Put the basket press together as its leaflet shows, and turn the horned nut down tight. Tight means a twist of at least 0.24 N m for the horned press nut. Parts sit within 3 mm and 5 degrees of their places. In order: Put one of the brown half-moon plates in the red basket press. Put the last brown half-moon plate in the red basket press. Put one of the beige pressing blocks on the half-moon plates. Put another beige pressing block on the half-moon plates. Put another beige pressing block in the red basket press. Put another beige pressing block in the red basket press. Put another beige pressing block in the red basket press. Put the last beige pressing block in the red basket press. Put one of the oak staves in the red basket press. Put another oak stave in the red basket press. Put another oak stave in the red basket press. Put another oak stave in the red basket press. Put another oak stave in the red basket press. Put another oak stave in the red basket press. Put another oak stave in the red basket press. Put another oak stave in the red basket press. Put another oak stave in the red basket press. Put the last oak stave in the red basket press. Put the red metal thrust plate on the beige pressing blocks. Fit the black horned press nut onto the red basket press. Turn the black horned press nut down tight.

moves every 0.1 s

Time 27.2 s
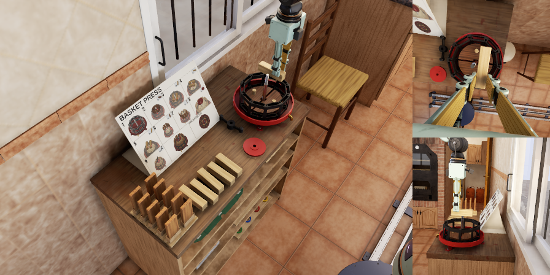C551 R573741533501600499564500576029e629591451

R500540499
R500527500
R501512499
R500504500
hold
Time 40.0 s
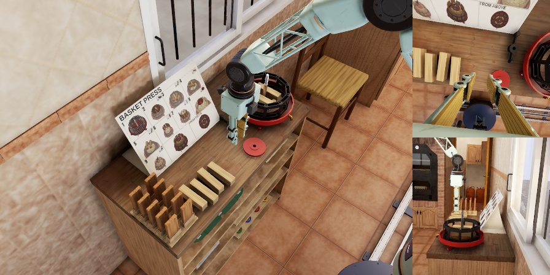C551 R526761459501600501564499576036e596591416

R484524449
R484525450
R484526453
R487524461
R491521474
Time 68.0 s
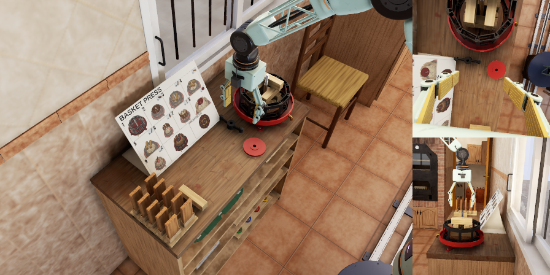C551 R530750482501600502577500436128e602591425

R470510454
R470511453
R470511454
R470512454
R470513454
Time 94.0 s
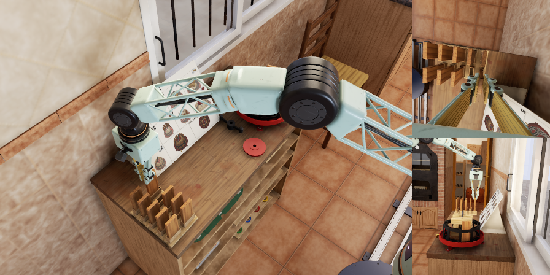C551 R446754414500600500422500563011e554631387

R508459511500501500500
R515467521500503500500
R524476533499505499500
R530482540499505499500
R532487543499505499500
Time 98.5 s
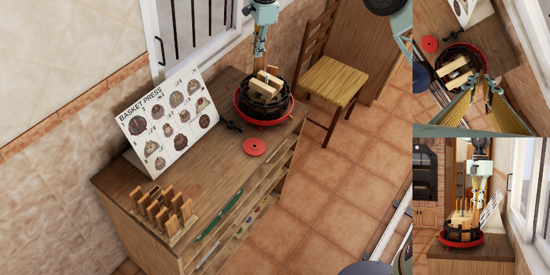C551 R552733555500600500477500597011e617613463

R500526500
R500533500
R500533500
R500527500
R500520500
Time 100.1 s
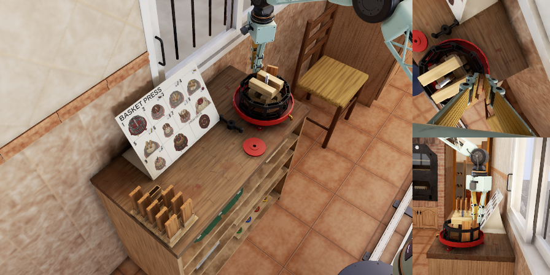C551 R552753555500600500477500597017e615621467

hold
R500496500
R500487500
R500474499
R499461498
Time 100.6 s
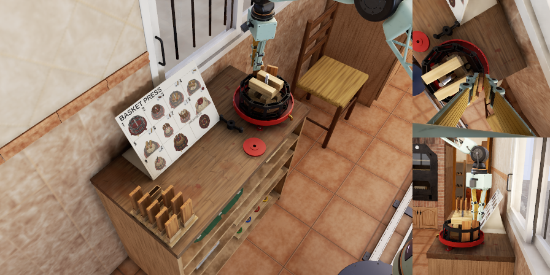C551 R552748555500600501477499597017e616618465

R495457493500499500500
R490461482499497499500
R483473470499496499500
R477483459499495499500
R474491454500494500500
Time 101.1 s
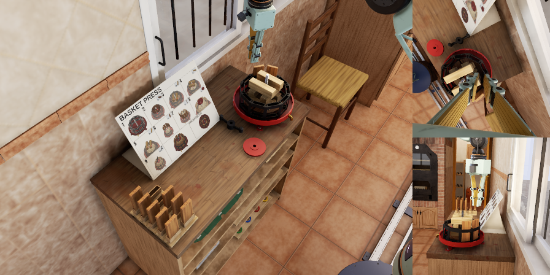C551 R545731543500600501472499596017e614607455

R473498452499494500500
R473502452499494500500
R473505453499494500500
R473506452499494500500
R473506452499494500500
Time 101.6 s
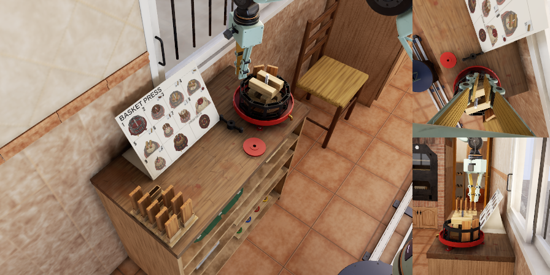C551 R531732518500600501461499592017e607599441

R473507452498494500500
R473506452498494500500
R473505453499495500500
R473506453499495500500
R473506452499494500500
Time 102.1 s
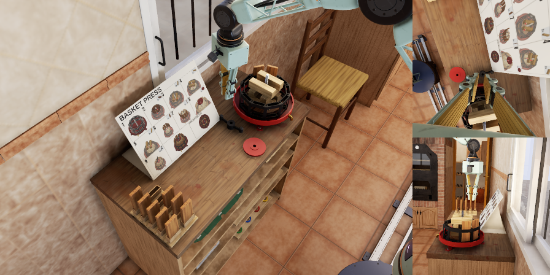C551 R517735493501600501452499588017e599596428

R473506453499493501500
R473507453499494501500
R474507453499494500500
R473506453499494500503
R473506452499494500500
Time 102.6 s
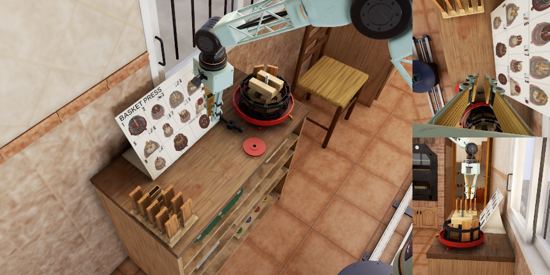C551 R502739468501600501442499582017e590596415

R473506452498494501500
R473507452498494501500
R473507453499494501500
R473506452499494501500
R473506452499494501500
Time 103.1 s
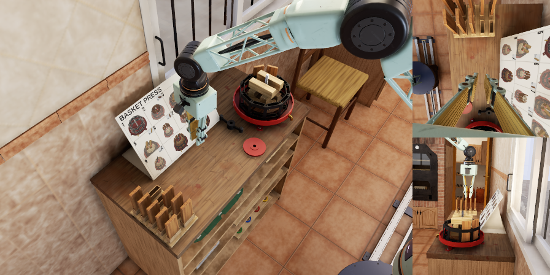C551 R488742443500600501434500575020e581598402

R473506453499494501503
R473507453499494500500
R473509453499494500500
R473510454499495501500
R475511454499495501500
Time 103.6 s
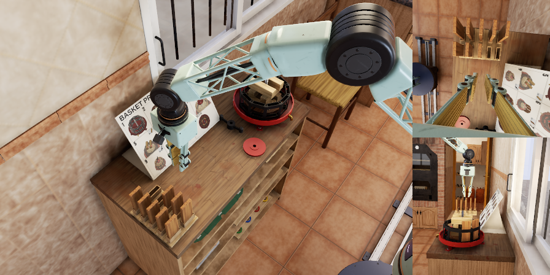C551 R474746419501600501426500567023e572604389

R479512461499495501500
R485513474
R492508487499498501500
R497504496
hold
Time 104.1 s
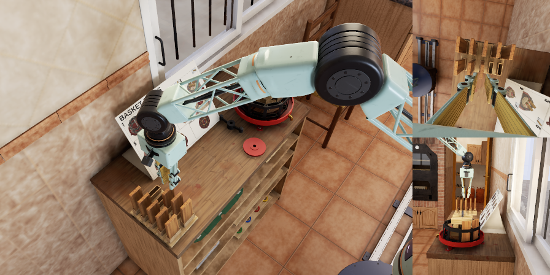C551 R466751406501600500423500563023e566609382

hold
hold
R500509500
R500519500
R500525500
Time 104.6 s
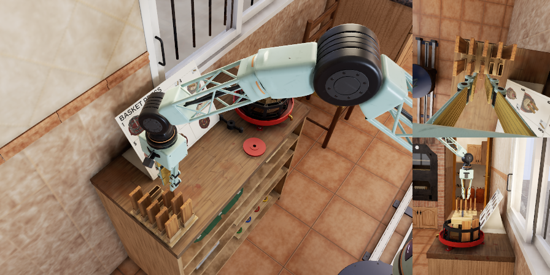C551 R467755406501600500423501563023e565610383

R500522501
R501513500
hold
hold
R500499500500500501477
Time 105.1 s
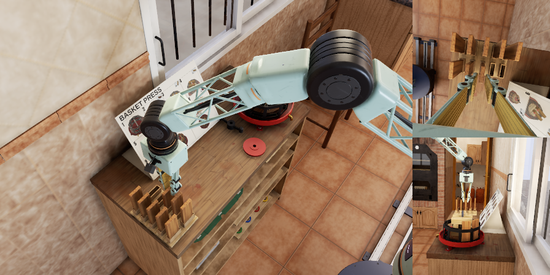C551 R467761406500600500423500563023e564613383

hold
hold
hold
hold
hold
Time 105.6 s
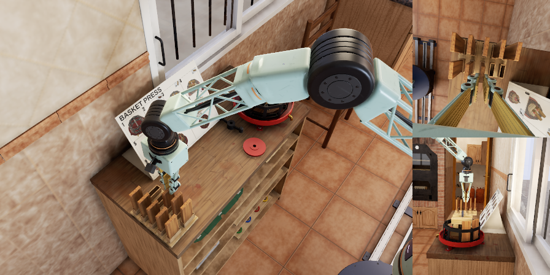C551 R467761406500600500423500563011e564613383

R500499500
R500491500
R500481500
R500467501
R501459503500499500500
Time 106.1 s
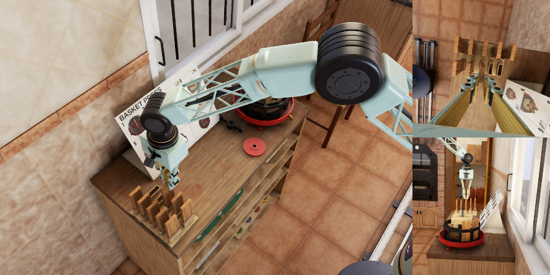C551 R467751407499600500422499563011e566609383

R507457512500498499500
R513464523500497499500
R518475536500496499500
R523483544499494499500
R525488548500494499500
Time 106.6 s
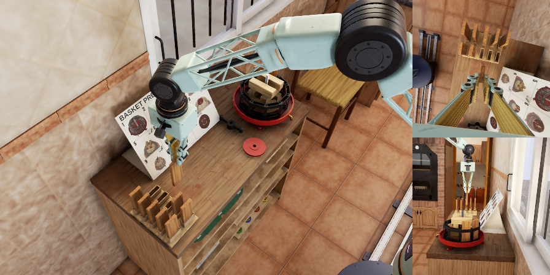C551 R475736423500600499418500557011e575599389

R526489549500494499500
R526490548501494500500
R526491548501494500500
R526492548501494499500
R525493549501493499500
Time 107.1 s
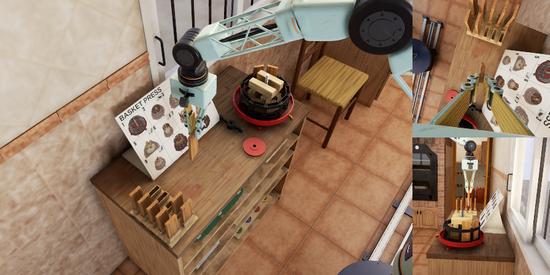C551 R489732448499600499412500547011e585594402

R525493549501493499500
R526493549501494499500
R526495549501494499500
R526496549501494500500
R526496548501494500500
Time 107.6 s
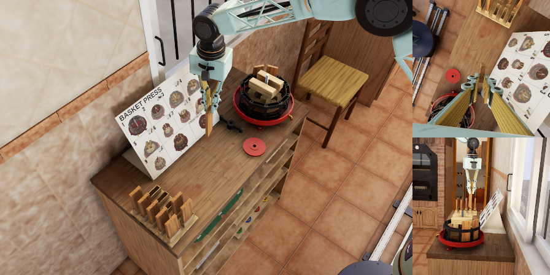C551 R503729474499600499407500536011e593594416

R526496548501494500500
R526497549501494499500
R526498550501494499500
R526499549501493499500
R526500548501493500500
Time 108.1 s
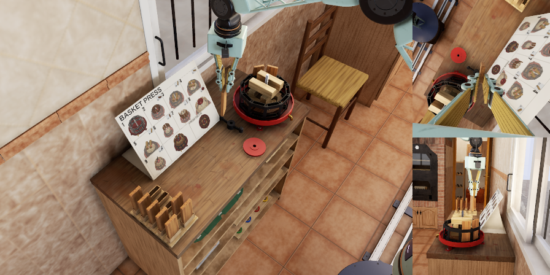C551 R517727499500600499403500524011e600596430

R525500549501494500500
R526499549501494500500
R526500549502494500500
R526501549502494500500
R525504548501494500500
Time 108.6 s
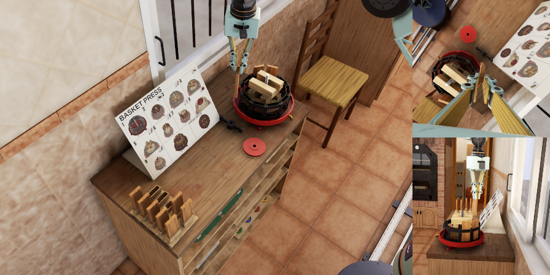C551 R531728525500600499401500513011e607602444

R524505545501494500500
R518508534502496500500
R511508521502497500500
R504505509
R501502502
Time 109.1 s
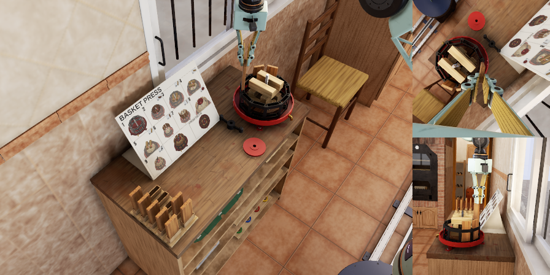C551 R538731538500600500400500507011e610608453

hold
hold
R500503499
R500507499
R500513500
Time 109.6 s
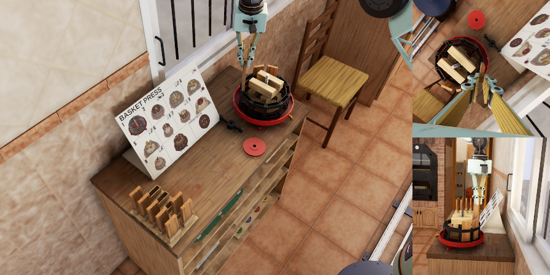C551 R538733537500600500400500507011e610608453

R500518500
R499529500
R499537500
R500536500500500500500
R500527500
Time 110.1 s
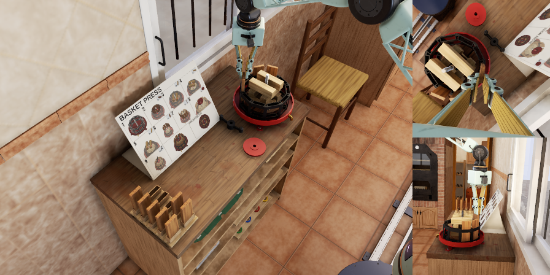C551 R538749538500600499400500507011e607614456

R500517500
R500513500
R501508500
hold
hold
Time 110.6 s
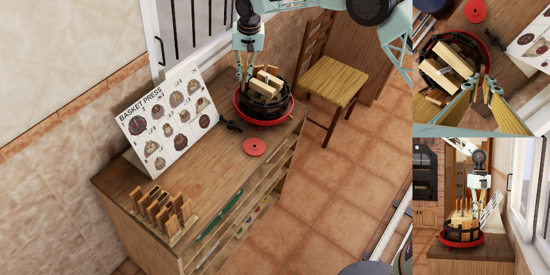C551 R538753538500600500400500507011e607616457

R500501500500500500510
R500501500500500500506
hold
hold
R500495500
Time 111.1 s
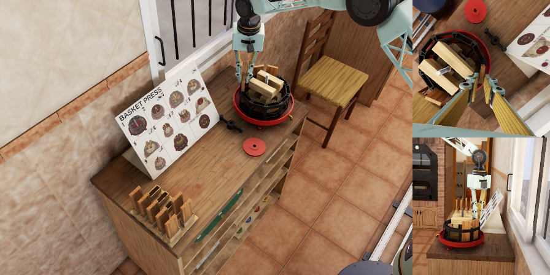C551 R538753538500600500400500507017e607617457

R499486500
R499477498
R498471494500501499500
R493472484500502499500
R485478469500504500500
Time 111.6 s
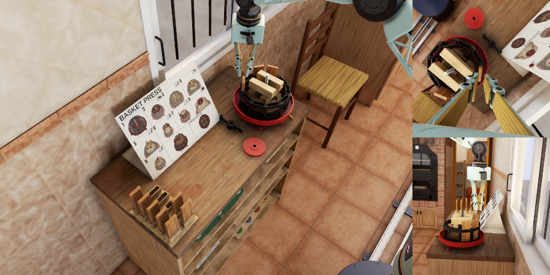C551 R536741533500600500400500509017e608610453

R480487457499505500500
R478493451499506499500
R477498450499506499500
R477501449500506500500
R477503449499507500500
